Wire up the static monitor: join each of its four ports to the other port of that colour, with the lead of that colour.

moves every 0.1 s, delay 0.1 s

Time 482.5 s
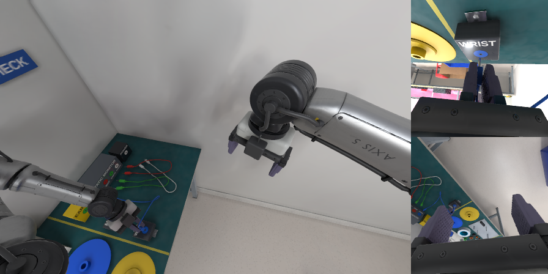C550 R526578296500600500581500442094e584543240 L432670274546584472554499584011e353573290

L500505501
L500505500
L500505500
L500505500
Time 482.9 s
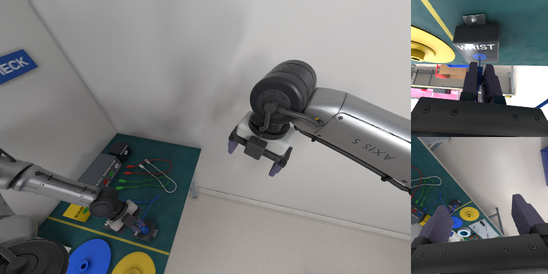C550 R526578296500600500581500442094e584543240 L432672274546584472554499584011e354574291

hold
hold
hold
L499503501
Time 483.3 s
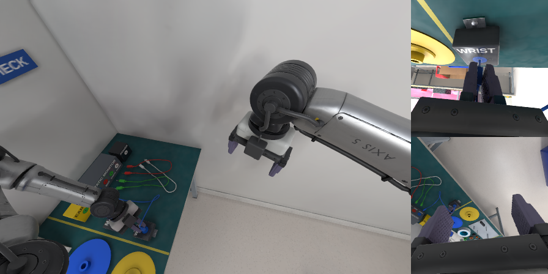C550 R526578296500600500581500442094e584543240 L432673274546584471554499584011e355575292

L500507500
L500509500
L500511500
L500511500
